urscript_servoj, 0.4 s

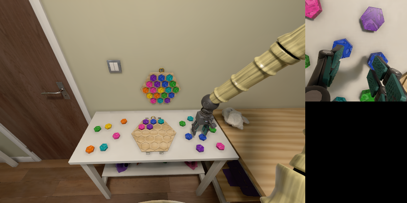R joints 152 33 -9 126 -56 -29 39, 545 -422 66, 1 1 -100, 21 98 1, 57. Torso joints 597. Base. Head -13 36. Camera 135 -21 661, 79 -18 -59, -22 -97 0
servoj([2.6478, 0.5837, -0.1540, 2.2075, -0.9764, -0.4985, 0.6817])
rq_move(124)
set_torso([0.597])
set_base([0.000, 0.000, 0.0000])
set_head([-0.2269, 0.6336])

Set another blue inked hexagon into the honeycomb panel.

servoj([2.6676, 0.6178, -0.2253, 2.2058, -1.0090, -0.4887, 0.6504])
set_torso([0.596])
